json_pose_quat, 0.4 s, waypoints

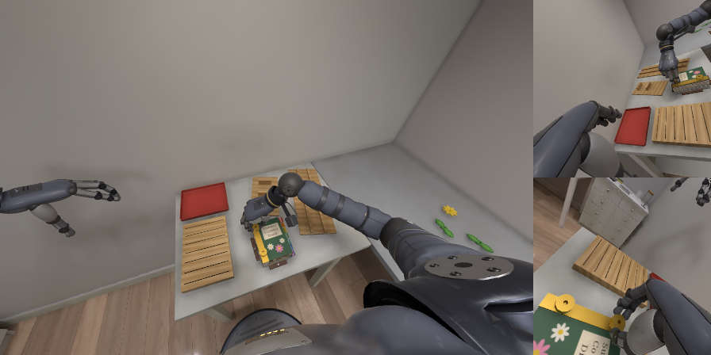R 421 -83 87, 0 3 -100, 17 99 3, 18, tips 15 30 124, 24 62 125, 6 64 125, -10 42 56, -22 42 51. L 484 315 281, 0 -24 -97, -51 84 -21, 96, tips 15 12 123, 21 -106 124, 4 -106 125, -13 -107 122, -28 -104 102. Base. Camera 125 -25 670, 64 -21 -74, -31 -95 0
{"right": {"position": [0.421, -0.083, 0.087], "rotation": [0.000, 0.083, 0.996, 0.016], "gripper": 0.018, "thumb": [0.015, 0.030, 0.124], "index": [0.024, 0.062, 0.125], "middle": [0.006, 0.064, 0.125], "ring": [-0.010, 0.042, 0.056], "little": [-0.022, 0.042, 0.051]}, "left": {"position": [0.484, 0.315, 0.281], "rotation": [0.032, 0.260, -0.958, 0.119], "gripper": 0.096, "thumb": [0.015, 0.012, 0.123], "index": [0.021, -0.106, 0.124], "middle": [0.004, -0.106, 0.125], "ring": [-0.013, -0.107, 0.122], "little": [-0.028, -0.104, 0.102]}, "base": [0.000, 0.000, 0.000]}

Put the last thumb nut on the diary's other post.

{"right": {"position": [0.422, -0.082, 0.080], "gripper": 0.003, "thumb": [0.016, 0.045, 0.120], "index": [0.023, 0.055, 0.122], "middle": [0.006, 0.057, 0.122], "ring": [-0.010, 0.042, 0.057], "little": [-0.021, 0.041, 0.052]}}
